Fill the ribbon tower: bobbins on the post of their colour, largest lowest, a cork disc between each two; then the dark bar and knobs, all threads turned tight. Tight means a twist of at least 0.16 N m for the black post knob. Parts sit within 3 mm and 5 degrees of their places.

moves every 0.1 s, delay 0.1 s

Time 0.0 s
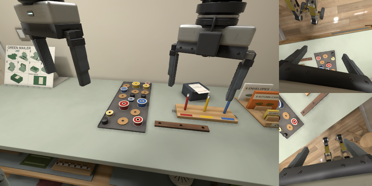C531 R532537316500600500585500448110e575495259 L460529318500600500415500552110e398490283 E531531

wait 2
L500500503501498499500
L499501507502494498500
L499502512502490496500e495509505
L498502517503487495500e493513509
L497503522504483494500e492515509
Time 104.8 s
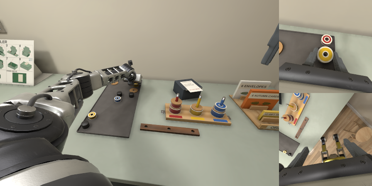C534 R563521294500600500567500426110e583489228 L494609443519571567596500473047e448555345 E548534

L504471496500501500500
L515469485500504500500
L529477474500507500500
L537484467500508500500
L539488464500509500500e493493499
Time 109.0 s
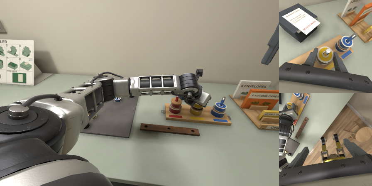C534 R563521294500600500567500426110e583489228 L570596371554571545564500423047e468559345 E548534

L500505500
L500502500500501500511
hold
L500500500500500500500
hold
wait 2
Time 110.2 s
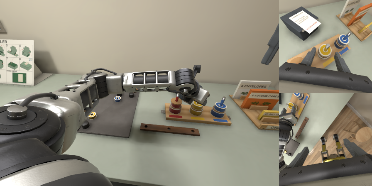C534 R563521294500600500567500426110e583489228 L563585367555571545563500423058e461554347 E548534

L468473511498502502504
L464482523498503503500
L464489532498504503500
L464494536498504503500
L465497536498504503500
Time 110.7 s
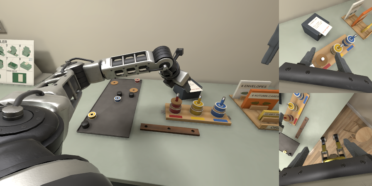C534 R563521294500600500567500426110e583489228 L544576380554575539559500419062e444546346 E548534

L466503536498503502500
L467510536498503502496
L466516535499503502500
L465519532499502502500
L464521530499502502500
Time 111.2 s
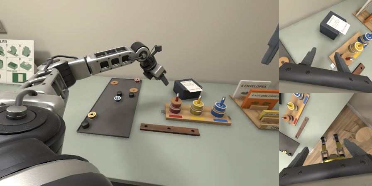C534 R563521294500600500567500426110e583489228 L525581399553578533554499416058e435545343 E548534

L464522530
L464522530500502501500
L464521529499502502500
L463521529499502502500
L464521528499502502500
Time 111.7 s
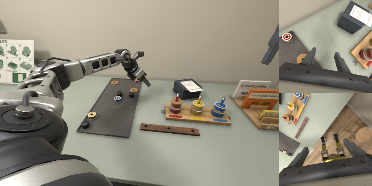C534 R563521294500600500567500426110e583489228 L505593415552580530551499414058e433546341 E548534

L465520527500502502500
L468519524500502502500
L481512515
L494503505
hold
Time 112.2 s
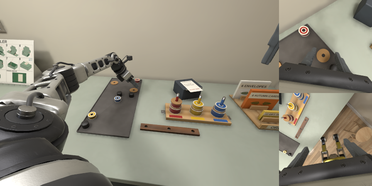C534 R563521294500600500567500426110e583489228 L493601425551581528549500413058e438550343 E548534

L499500500
L500503501
L499512501
L499522500
L500523500
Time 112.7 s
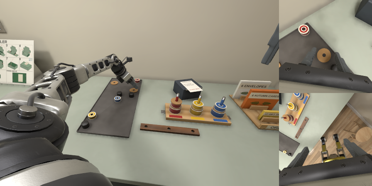C534 R563521294500600500567500426110e583489228 L492606425551581528549500413058e439551343 E548534

L500517500
L500508500
L500503500
hold
hold
L500500500500500500489
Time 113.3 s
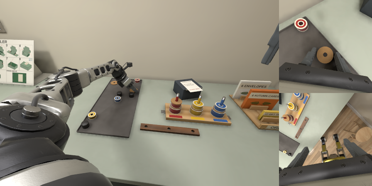C534 R563521294500600500567500426110e583489228 L492610425551581528549500413058e440553343 E548534

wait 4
L500500500500500500495
hold
hold
L501485499e495490501
L504471497
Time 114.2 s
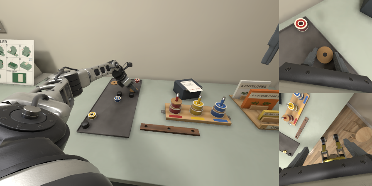C534 R563521294500600500567500426110e583489228 L492610425551582528549500413051e439552343 E548534

L513467490
L526471482
L535475477500501500500
L538478474
L540480474
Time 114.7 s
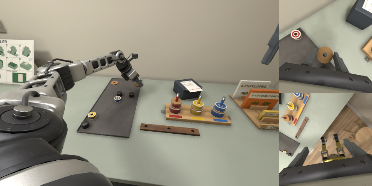C534 R563521294500600500567500426110e583489228 L505594417551581528548500413051e435546342 E548534

L541481474499501500500
L542482474
L542482475500502499500
L542483476500502499500
L543485476500502500500
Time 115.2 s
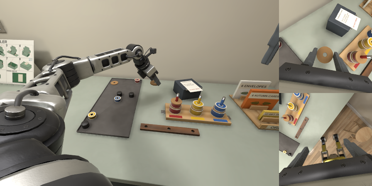C534 R563521294500600500567500426110e583489228 L527584403552581527547500411051e442546345 E548534

L544488474500502500500
L543492472
L542495470500502500500
L541497469
L541500468500502500500e527501502
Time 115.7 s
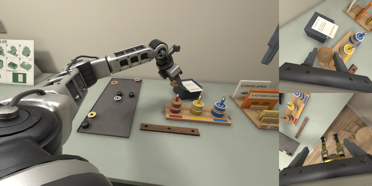C534 R563521294500600500567500426110e583489228 L550579387552581525544500410051e457547348 E548534

L540501468e528500501
L537501469500501500500
L532502473500501500500
L519501484
L506500495
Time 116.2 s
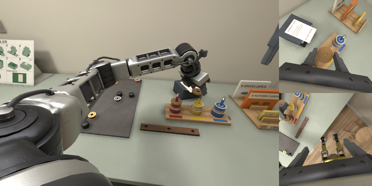C534 R563521294500600500567500426110e583489228 L570579371553581524541500409051e471548347 E548534

hold
hold
L500505500
L500510500
L500512501
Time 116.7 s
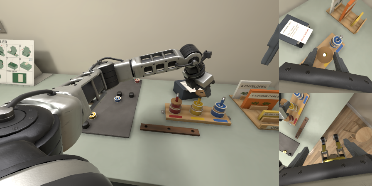C534 R563521294500600500567500426110e583489228 L570581371553581524542500409051e471549347 E548534

L500511501
L500511500
L500510500
L500506500
hold
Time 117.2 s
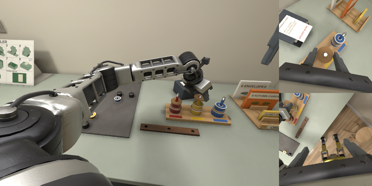C534 R563521294500600500567500426110e583489228 L570586371553581524542500409051e470551347 E548534

hold
hold
L500509500
L500518500
L500518500
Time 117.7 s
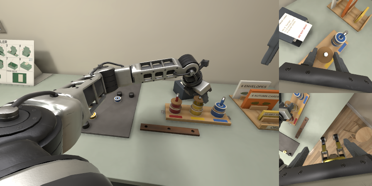C534 R563521294500600500567500426110e583489228 L570591371553581524542500409051e470552347 E548534

L500511500
L500505500
L500502500500500500511
hold
L500500500
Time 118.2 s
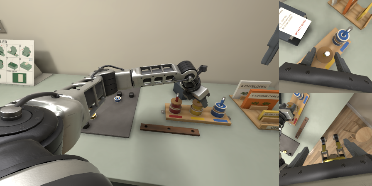C534 R563521294500600500567500426110e583489228 L570594371553581524542500409062e470553346 E548534

hold
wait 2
L492487496
L483475492
L475468491499498500500
L469468492499496501500
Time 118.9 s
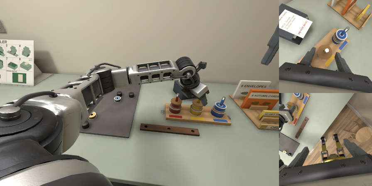C534 R563521294500600500567500426110e583489228 L565586369553581524542500409062e464550347 E548534

L461470494499491502500
L454474495498487503483
L450477497497484504500
L447480498497482504500
L446481498497482504500
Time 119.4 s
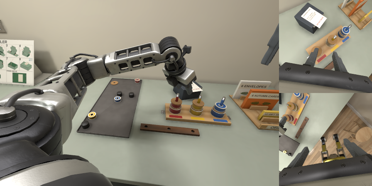C534 R563521294500600500567500426110e583489228 L542572366543584532561500420045e446543346 E548534

L445482497496482504500
L445484497496482503500
L445486497496482503500
L444488497496482503500
L443492496496482503500
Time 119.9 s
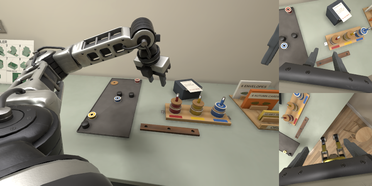C534 R563521294500600500567500426110e583489228 L512562365526588539583499445045e427537339 E548534

L443499496495483503500
L444507498495483502500
L447517500495482502500
L450525500496482502500e467492466
L452531502496482501500e473495467
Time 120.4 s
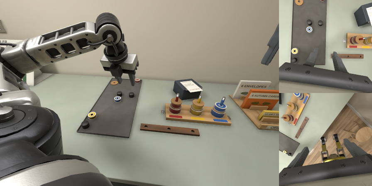C534 R563521294500600500567500426110e583489228 L482566364510592537597499475045e407531323 E548534

L455534503495482501500e479493471
L457536503495482501500e483491474
L458537503496482500500e487493477
L460538504496482500500
L461538504496483500500
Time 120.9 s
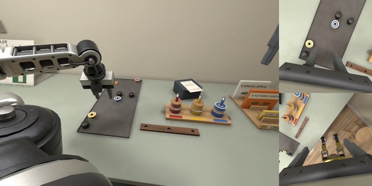C534 R563521294500600500567500426110e583489228 L458586365498595530600499510045e398528309 E548534

L463538504496483499500
L468534504496485499500
L481521502497491500500
L494507500
hold
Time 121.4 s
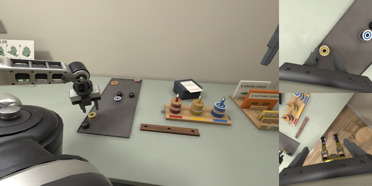C534 R563521294500600500567500426110e583489228 L442602367492597523594500533045e397526307 E548534

hold
L500510500
L500519499
L500518500
L500513500
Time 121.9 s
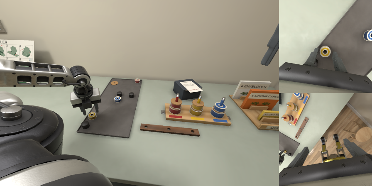C534 R563521294500600500567500426110e583489228 L442607367492597523594500533045e398526309 E548534

L500507500
hold
hold
L501500500500500500487
hold
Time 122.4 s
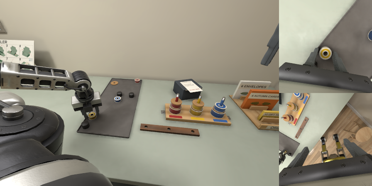C534 R563521294500600500567500426110e583489228 L442610367492597523594500533037e399527310 E548534

L500500500
hold
L500500500500500500493
L500500500500500500504
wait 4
L501485500
L506471499500502500500e495501491
L522471495500507500500
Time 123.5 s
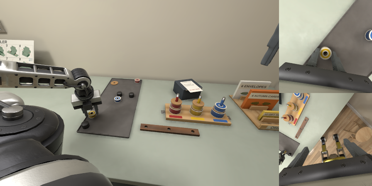C534 R563521294500600500567500426110e583489228 L443603367492597523595500532037e398526308 E548534

L539479492500511500500
L549486492500513500500
L553490491500515500500
L554492491500515500500
L554492491500514499500
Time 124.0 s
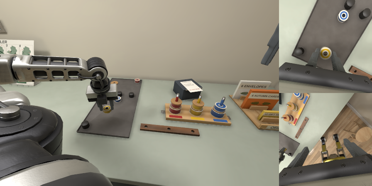C534 R563521294500600500567500426110e583489228 L469595362498597524600500508037e405530320 E548534

L554491492500514499500
L554491493500513500500
L554491494500512500500
L554491495500511500500
L554491496500510500500
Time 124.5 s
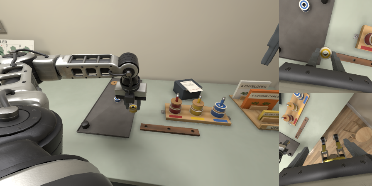C534 R563521294500600500567500426110e583489228 L499590358504597524599500484037e425539338 E548534

L554491498500510499500e547508523
L554491502500511499500e548504519
L553491506500512500500e547503515
L553491508500513500500e547503511
L553491510501513499500e548499508
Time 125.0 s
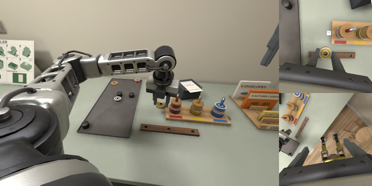C534 R563522294500600500567500426110e583489228 L528586359509597522593500463037e452542348 E548534

Re498501499 L553492513501514499500
L552491515500515499500
L552490515500515499500
L551492516501516499500
L549492516501515499500
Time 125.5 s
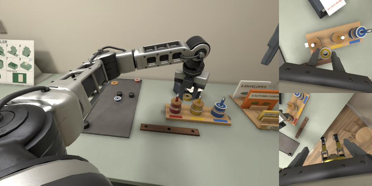C534 R563521294500600500567500426110e582489228 L557580366515597519579500438037e478539347 E548534

L543493515501514499500
L526496510
L509499504501503500500
L500500502
hold
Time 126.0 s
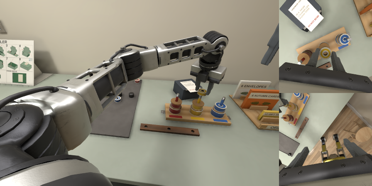C534 R563521294500600500567500426110e582489228 L569578370518597517570500428037e491537344 E548534

L499501501
L499505500
L500509500
L500511500
L500511500
L500511500
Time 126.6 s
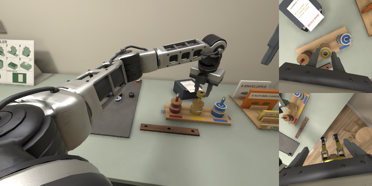C534 R563521294500600500567500426110e582489228 L569582370518597517570500428037e490539344 E548534

L500510500
L500506500
hold
hold
L500508500
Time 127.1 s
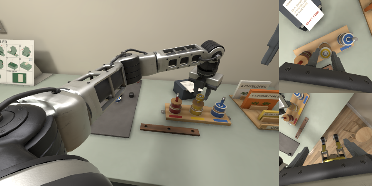C534 R563521294500600500567500426110e582489228 L569586371518597517570500428037e490540344 E548534

L500515500
L500515500
L500509501
L500504500
L500501500500500500511
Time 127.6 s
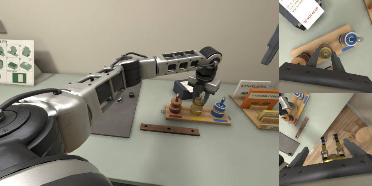C534 R563521294500600500567500426110e582489228 L569591371518597517570500428037e490543344 E548534

hold
hold
hold
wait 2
L498491498500500500497
L496481496
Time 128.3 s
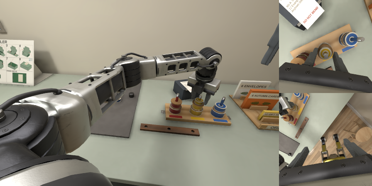C534 R563521294500600500567500426110e582489228 L569590370518597517570500428045e489542344 E548534

L495472496
L495470496
L497473497
L499479499
L500489500
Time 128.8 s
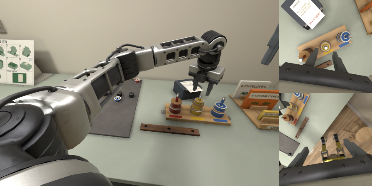C534 R563521294500600500567500426110e582489228 L567576369518597517570500428045e488536345 E548534

L500497500
hold
hold
B500500496
B500500484
B500500466
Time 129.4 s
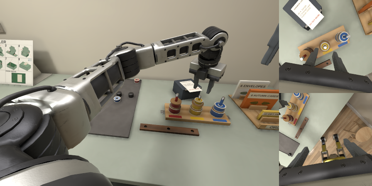C534 R563521294500600500567500426110e583489228 L567575369518597517570500428045e488536345 E548534

R501500499 L502500499 B500500451
B500500440
R501500499 L501500499 B500500435
L501500499 B500500436
B500500442
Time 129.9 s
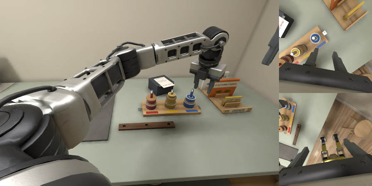C534 R563521294500600500567500426110e583489228 L567575368518597517570500428045e488536344 E548534

B500500452
L499499501 B500500467
L498499501 B500500485
R498500501 L497500502
hold
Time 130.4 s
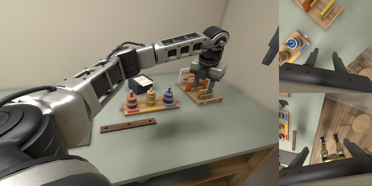C534 R563521294500600500567500426110e583489228 L567575369517597517570500428045e488536345 E548534

hold
L501500499
hold
hold
E501500
E515499
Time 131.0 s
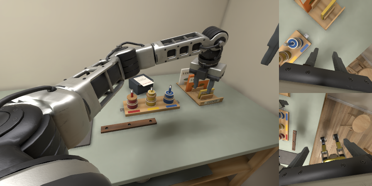C534 R563521294500600500567500425110e582489228 L567575369518597517570500428045e488536345 E548534

E540497
E567496
E578495
E566496
hold
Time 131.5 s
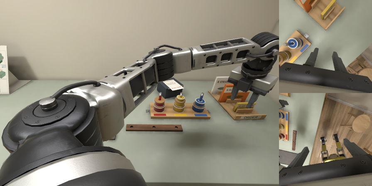C533 R579521272500600500541500409110e578489203 L605575342522597511545500411045e522536343 E565533

hold
hold
hold
hold
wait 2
L488503519500499500500
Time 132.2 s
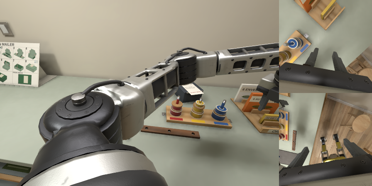C532 R581521267500600500536500407110e576489198 L612575335523597510539500408045e529536341 E569533

L476505538500498499500
L469507547500497498500
L469507546501497498500
L470506546501497499500
L469507546501496499500
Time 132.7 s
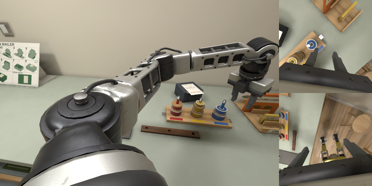C532 R581521267500600500536500407110e576489198 L597579358524596512544500410045e512539352 E569533

L468507546501495498500
L468507546501494498500
L468507545502494497500
L467507545502494497500
L467507545502493497500
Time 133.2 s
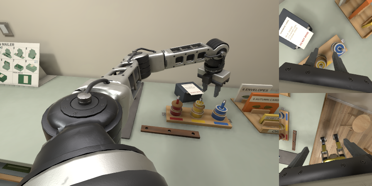C532 R581521267500600500536500407110e576489198 L579583383528595517553500415045e494540357 E569533

L467507545502492497500
L466507544503491497500
L465507544504491497500
L464507543504490496500
L464507543504489496500
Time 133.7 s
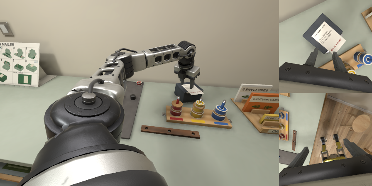C532 R581521267500600500536500407110e576489198 L560587408530591527567500425045e481541358 E569533

L464507543504488496500
L463508542505488496500
L461508541505487496500
L460508541505486496500
L460508540506486496500
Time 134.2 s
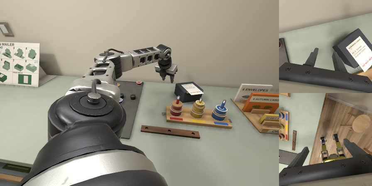C532 R581521267500600500536500407110e576489198 L539591431529586542583500444045e472541358 E569533

L459509538507486496500
L457510537507485497500
L455510536507485497500
L455511534508484497500
L454512531509484498500
